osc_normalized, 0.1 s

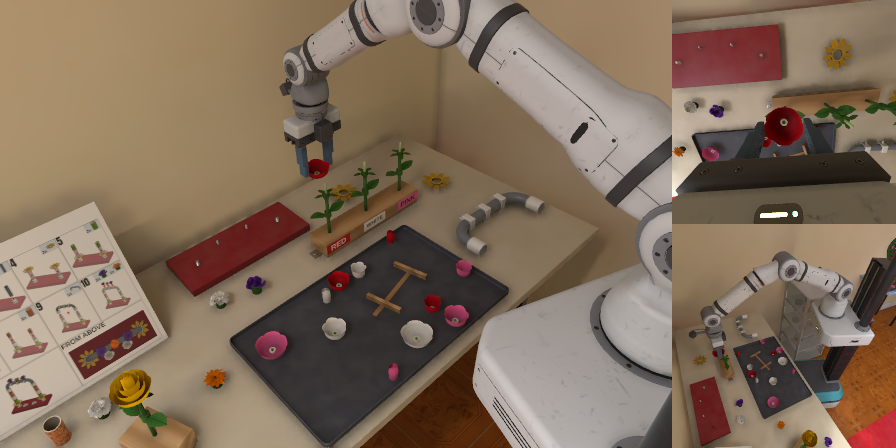R 718 230 934, 1 0 -100, 34 -94 0, 54. Base. Camera -202 500 1553, 73 -24 -63, -36 -93 -6

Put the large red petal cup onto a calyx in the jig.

[-0.014, -0.002, 0.000, 0.000, 0.000, 0.000, 0.03, 0.000, 0.000, 0.000]
